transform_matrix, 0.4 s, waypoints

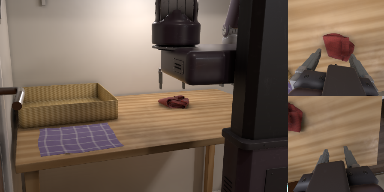R 437 -194 126, 0 0 -100, 0 -100 0, 50. L 582 7 93, 7 -4 -100, -28 -96 2, 94. Base. Camera -761 492 379, 94 -25 -23, -25 -97 1
right matrix: 1.000 -0.004 0.002 0.437 -0.004 -1.000 -0.001 -0.194 0.002 0.001 -1.000 0.126; gripper: 0.050
left matrix: 0.957 -0.283 0.069 0.582 -0.281 -0.959 -0.038 0.007 0.077 0.017 -0.997 0.093; gripper: 0.094
base: 0.000 0.000 0.000

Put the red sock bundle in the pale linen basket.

left matrix: 0.957 -0.282 0.072 0.578 -0.281 -0.959 -0.026 -0.005 0.077 0.005 -0.997 0.033
